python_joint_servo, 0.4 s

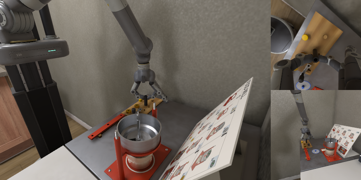R joints -37 59 15 95 -36 32 22, 441 433 53, 3 3 -100, 77 64 4, 12, tips 0 -20 157, 30 105 172, 0 15 159, -30 110 169. Torso joints 898. Base. Camera 943 -73 426, -69 59 -41, 67 74 -5
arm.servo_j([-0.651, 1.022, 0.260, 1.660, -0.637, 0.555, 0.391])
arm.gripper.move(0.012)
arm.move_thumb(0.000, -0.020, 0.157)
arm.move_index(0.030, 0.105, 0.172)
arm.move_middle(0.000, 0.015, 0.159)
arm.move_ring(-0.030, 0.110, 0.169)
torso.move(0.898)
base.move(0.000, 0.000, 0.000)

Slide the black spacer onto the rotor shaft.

arm.servo_j([-0.589, 0.914, 0.313, 1.710, -0.648, 0.636, 0.339])
arm.gripper.move(0.000)
arm.move_thumb(0.000, -0.012, 0.153)
arm.move_index(0.030, 0.108, 0.169)
arm.move_middle(0.000, 0.003, 0.153)
arm.move_ring(-0.030, 0.105, 0.172)
